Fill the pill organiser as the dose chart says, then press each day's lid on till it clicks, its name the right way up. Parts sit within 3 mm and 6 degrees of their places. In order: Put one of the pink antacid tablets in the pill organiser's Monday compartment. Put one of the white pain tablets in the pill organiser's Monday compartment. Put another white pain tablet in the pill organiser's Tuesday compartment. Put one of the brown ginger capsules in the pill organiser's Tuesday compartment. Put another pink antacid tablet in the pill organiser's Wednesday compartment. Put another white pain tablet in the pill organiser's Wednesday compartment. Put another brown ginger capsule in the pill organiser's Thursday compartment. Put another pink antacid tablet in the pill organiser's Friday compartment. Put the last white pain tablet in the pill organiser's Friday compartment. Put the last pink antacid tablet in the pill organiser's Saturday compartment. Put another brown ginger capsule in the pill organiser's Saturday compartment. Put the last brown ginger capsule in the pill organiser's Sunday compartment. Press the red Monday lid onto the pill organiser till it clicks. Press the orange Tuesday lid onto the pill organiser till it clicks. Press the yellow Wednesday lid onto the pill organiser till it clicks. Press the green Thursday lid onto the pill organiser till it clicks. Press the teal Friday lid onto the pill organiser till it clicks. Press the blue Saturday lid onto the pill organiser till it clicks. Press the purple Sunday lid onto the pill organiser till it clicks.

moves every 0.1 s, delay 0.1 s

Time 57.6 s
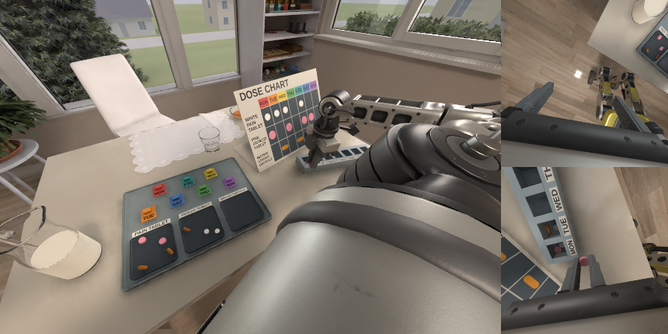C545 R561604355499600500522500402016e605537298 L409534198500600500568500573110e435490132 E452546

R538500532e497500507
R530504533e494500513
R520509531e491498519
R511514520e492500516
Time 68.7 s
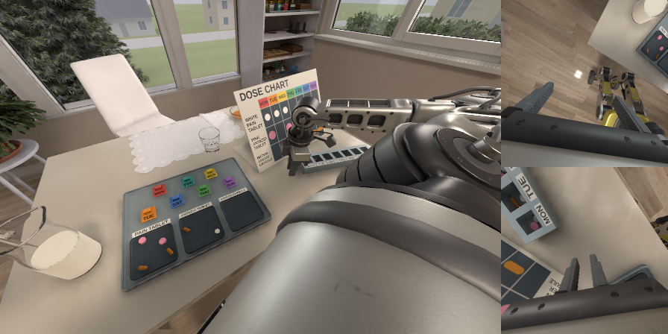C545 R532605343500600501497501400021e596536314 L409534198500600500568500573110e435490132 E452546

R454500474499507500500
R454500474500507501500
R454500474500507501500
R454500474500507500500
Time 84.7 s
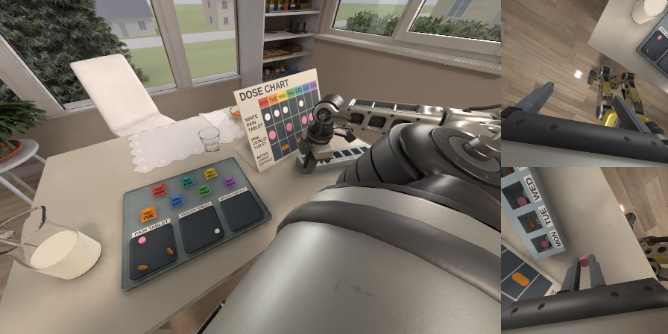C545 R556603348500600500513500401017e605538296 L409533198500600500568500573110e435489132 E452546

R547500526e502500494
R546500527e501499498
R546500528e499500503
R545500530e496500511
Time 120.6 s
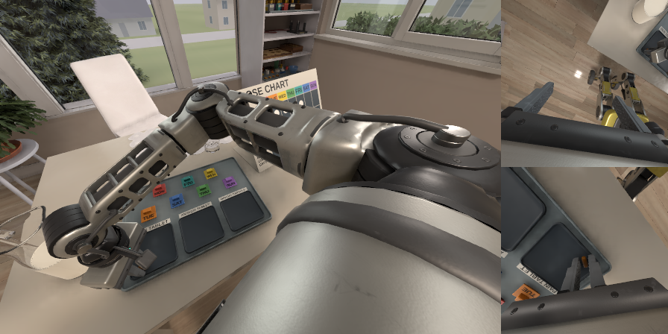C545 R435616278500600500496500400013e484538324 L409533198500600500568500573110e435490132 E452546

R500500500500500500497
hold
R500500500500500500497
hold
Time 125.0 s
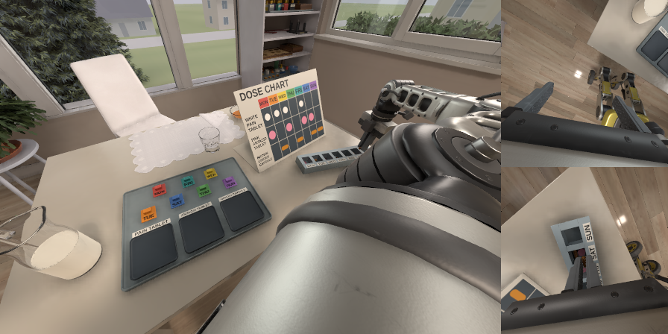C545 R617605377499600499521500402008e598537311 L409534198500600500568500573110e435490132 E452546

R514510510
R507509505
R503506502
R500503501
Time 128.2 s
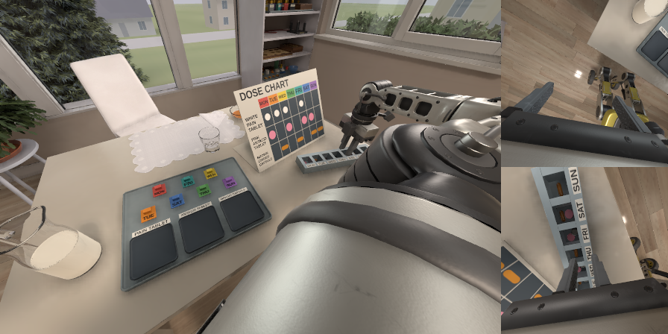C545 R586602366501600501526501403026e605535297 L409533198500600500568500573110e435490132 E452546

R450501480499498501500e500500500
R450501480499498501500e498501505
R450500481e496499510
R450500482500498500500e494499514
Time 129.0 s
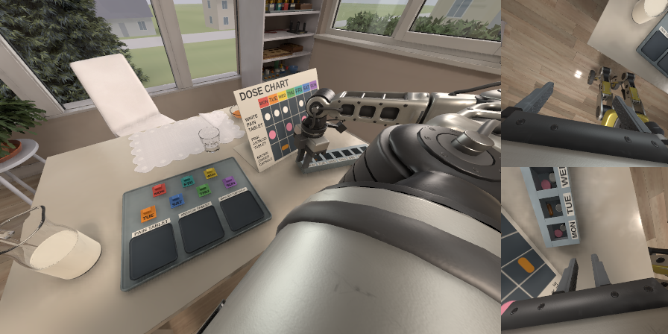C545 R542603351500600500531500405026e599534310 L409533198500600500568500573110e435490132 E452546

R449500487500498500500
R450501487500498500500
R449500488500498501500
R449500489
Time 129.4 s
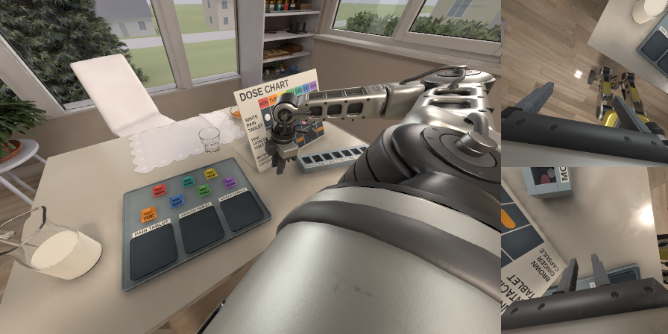C545 R519603345500600500534500406026e586531326 L409534198500600500568500573110e435490132 E452546

R449499490500499500500
R448499491500498500500
R448500492
R448500493500498501500
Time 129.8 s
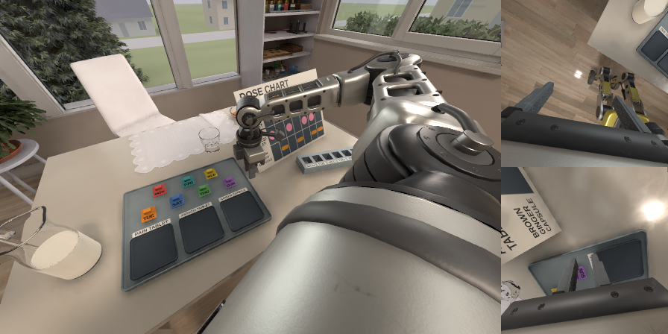C545 R496603342501600500536500407026e565529340 L409534198500600500568500573110e435490132 E452546

R448500494e447495515
R448500496500498500500
R448499497
R448500497500498501500
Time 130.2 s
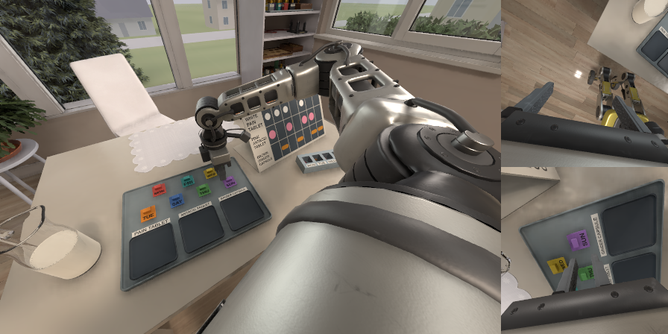C545 R472602340501600500538500408026e541527345 L409533198500600500568500573110e435490132 E452546

R448500497500498501500
R448500498500498500500
R447501498500498500500
R447502498
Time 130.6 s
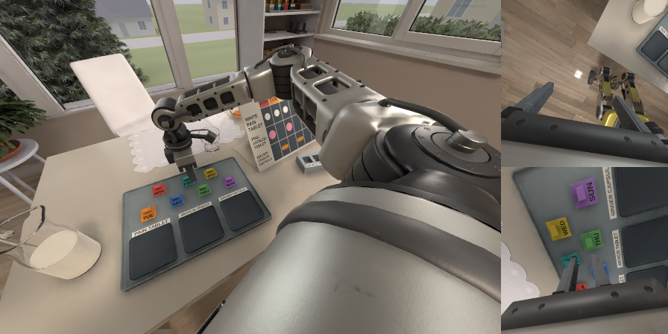C545 R449603339501600500541499409026e518529343 L409533198500600500568500573110e435490132 E452546

R448504497500498501500
R451506498
R456509499501499501500
R468512499501499501500
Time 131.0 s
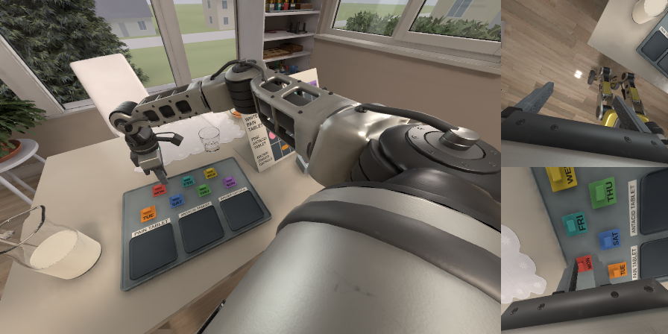C545 R427605339501600500543499410026e497533335 L409533198500600500568500573110e435490132 E452546

R483515500
R494513501
R499508501
R500503501
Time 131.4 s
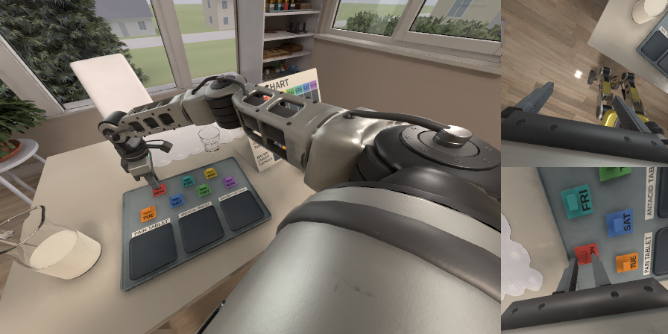C545 R422610338500600500543500410026e492537331 L409533198500600500568500573110e435490132 E452546

hold
hold
R500505501
R500510501
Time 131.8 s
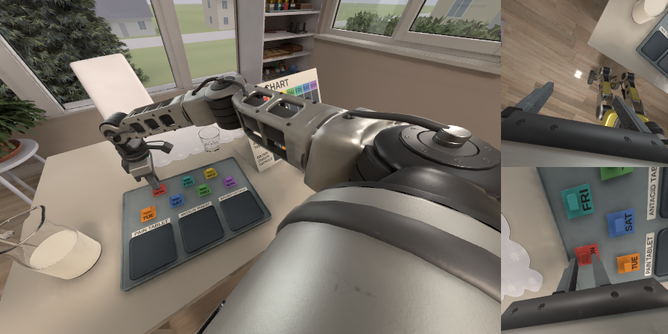C545 R422611339500600500543500410026e491537331 L409533198500600500568500573110e435490132 E452546

R500511500500499500500
R500509500500499500497
R500506500
R500503500500500500497
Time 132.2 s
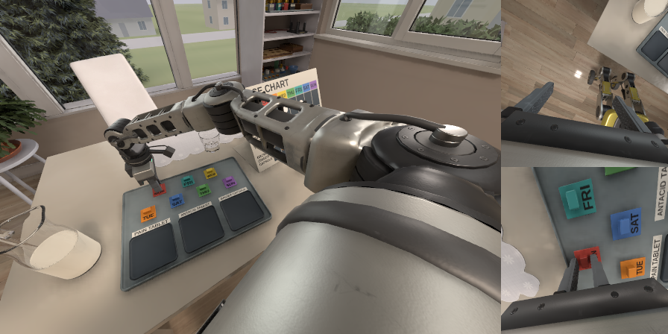C545 R422615339500600500544500410023e491540330 L409533198500600500568500573110e435490132 E452546

R500501500
R500501500500500500497
hold
R500500500500500500497
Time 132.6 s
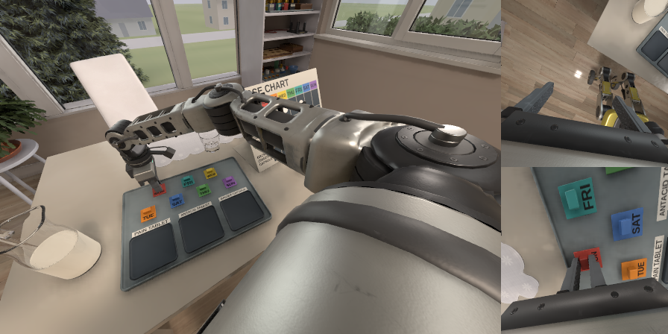C545 R422616339500600500544500410017e491540330 L409533198500600500568500573110e435490132 E452546

hold
R500499500500500500497
hold
R500500500500500500497
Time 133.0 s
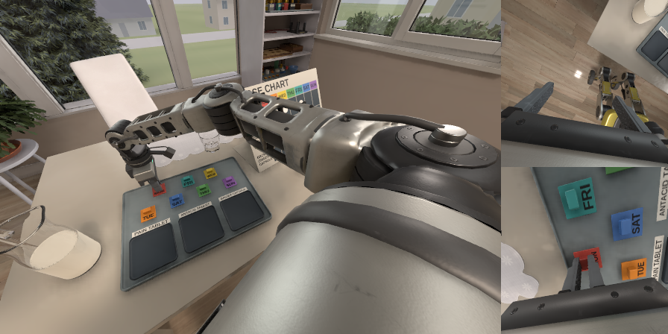C545 R422616339500600500544500410013e491540330 L409533198500600500568500573110e435490132 E452546

R500495500
R501486500500501500497
R510475500
R523466500500502500500e527474521
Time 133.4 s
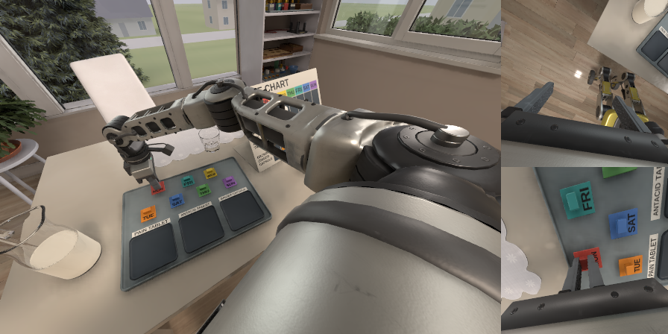C545 R424610339500600500543500410013e494536332 L409533198500600500568500573110e435490132 E452546

R536467499500502500500e537471525
R546476498500502499500e544479523
R552485498499503499500
R555492498499503499500
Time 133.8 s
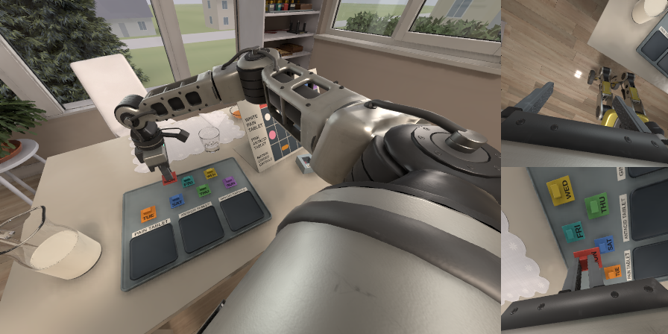C545 R443598338500600500540500408013e513527342 L409533198500600500568500573110e435490132 E452546

R555496499500503500500
R555499499500503500500
R555500501499502499500
R556501503499502499500
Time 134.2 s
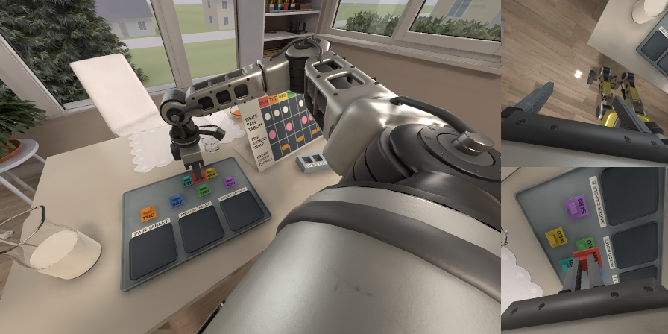C545 R467597337500600500536500407013e537525346 L409533198500600500568500573110e435490132 E452546

R556501505500503499500
R555500507500503499500
R553500510500502499500
R553501513500502500500
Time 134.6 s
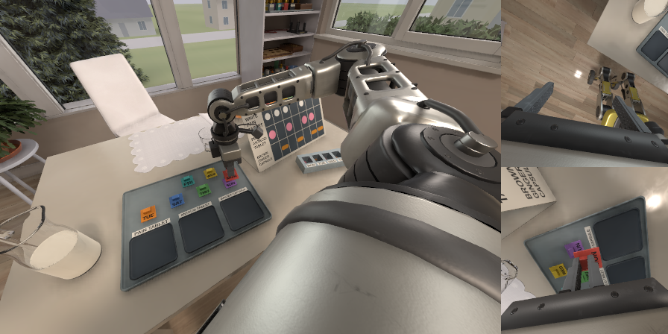C545 R492597340500600500533500405013e562527341 L409533198500600500568500573110e435490132 E452546

R553501515500503500500
R552500517500503499500
R550500520499502499500
R549500522500502500500
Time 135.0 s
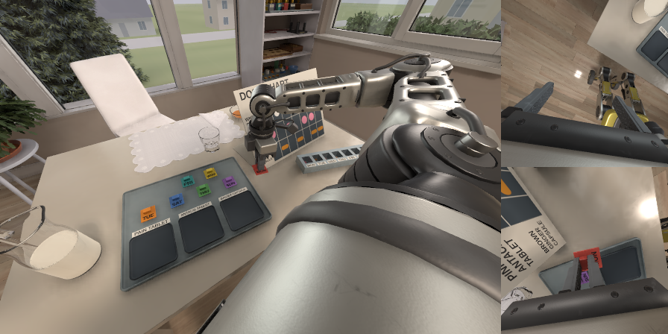C545 R515597347500600500529500404013e584530328 L409533198500600500568500573110e435490132 E452546

R550500524500503499500
R549500526500503499500e523507474
R547501526500503500500e520509476
R547502526500502500500e515507480
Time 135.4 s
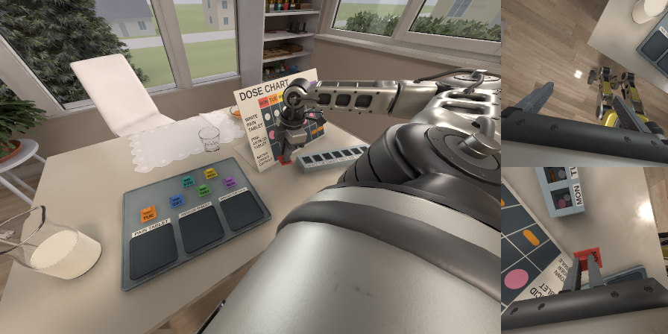C545 R537598358500600500525500403013e595534316 L409533198500600500568500573110e435490132 E452546

R547503525500502499500
R544505524501502499500
R533509519501502500500
R518513511500501500500
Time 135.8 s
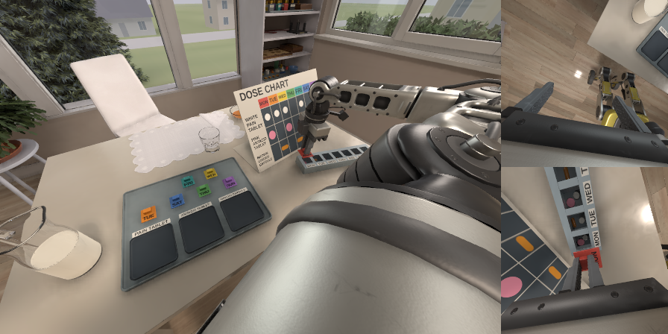C545 R556600367500600500522500402013e599535310 L409534198500600500568500573110e435490132 E452546

R507513504
R501509501
R500504500
hold
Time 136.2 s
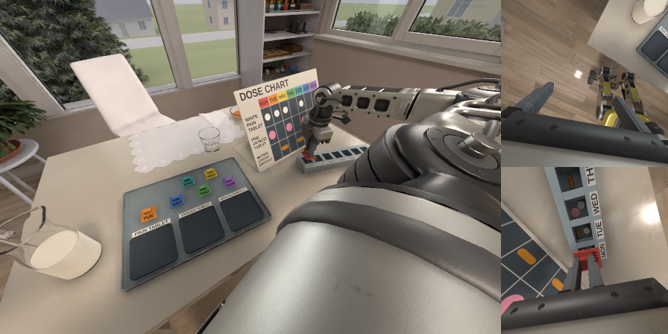C545 R558604368500600500522500402013e599534311 L409534198500600500568500573110e435490132 E452546

hold
R500505500
R501511500e499503501
R501511501
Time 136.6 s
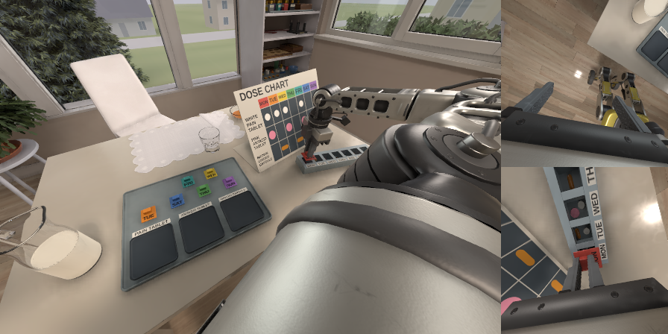C545 R558607368500600500522500402013e598535311 L409534198500600500568500573110e435490132 E452546

R500508501501500500500
R499508500
R500509499
R500513500
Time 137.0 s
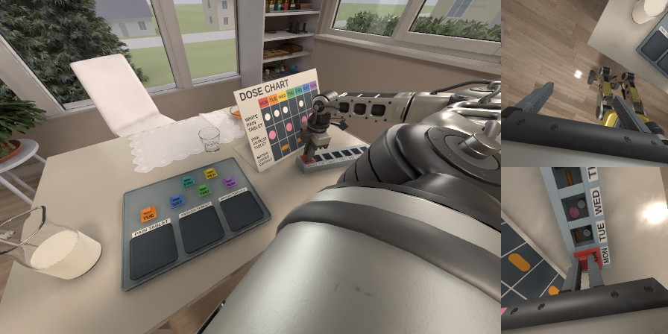C545 R558610369500600501522501402013e598535312 L409534198500600500568500573110e435490132 E452546

R500518500
R501519500
hold
hold
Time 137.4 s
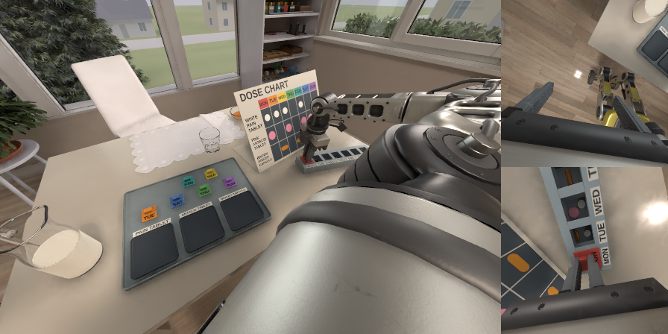C545 R558611369500600501522501402013e598534314 L409534198500600500568500573110e435490133 E452546

hold
R501510500499500501500
R501503501498500501513
R501501501
hold
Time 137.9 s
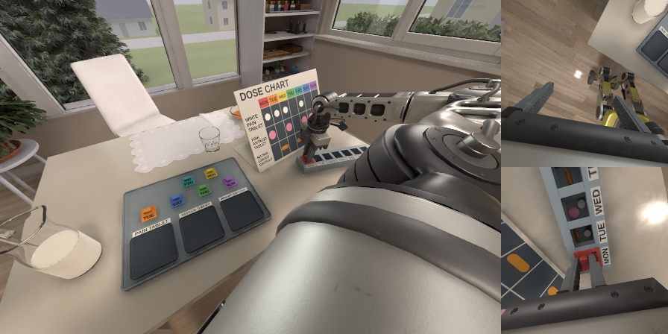C545 R558610368500600499522499402026e598534312 L409533198500600500568500573110e435490132 E452546

R500501500
R500499500
R499492499
R494484495500499500500
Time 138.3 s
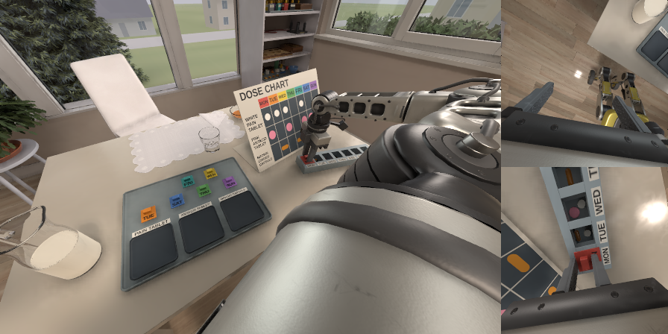C545 R558609368500600499522499402026e598534312 L409533198500600500568500573110e435490132 E452546

R480483485e502502497
R466487474500498500500e500502500
R459492468500497500500e497501504
R457496467500497500500e493498510
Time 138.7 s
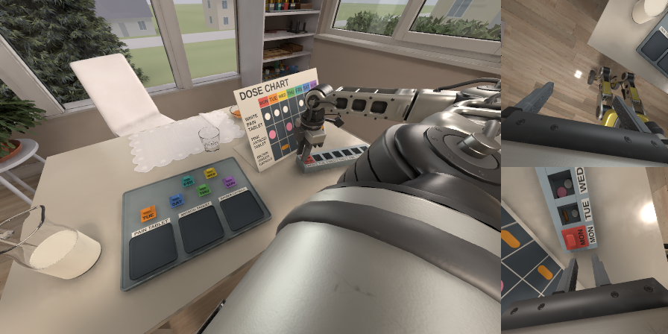C545 R545603358500600500525500403026e598535312 L409533198500600500568500573110e435490132 E452546

R455499468500498500500e488496517
R454501470499498500500e481495524
R452501473499497500500
R451500476500497501500
